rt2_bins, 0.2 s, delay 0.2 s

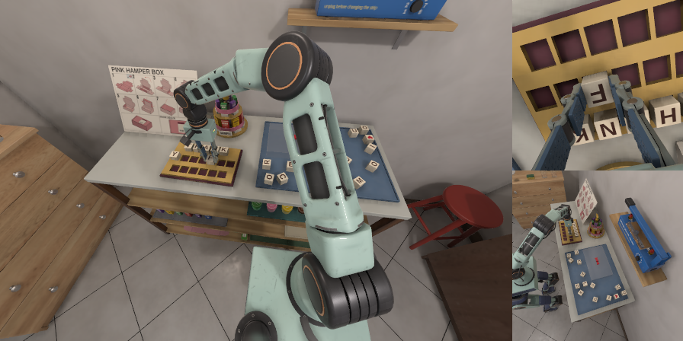R 443 398 874, 0 0 -100, 3 100 0, 33. Base. Camera -7 144 1431, 59 7 -81, 12 -99 0

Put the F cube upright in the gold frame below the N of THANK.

0 128 128 127 128 128 128 205 128 128 128
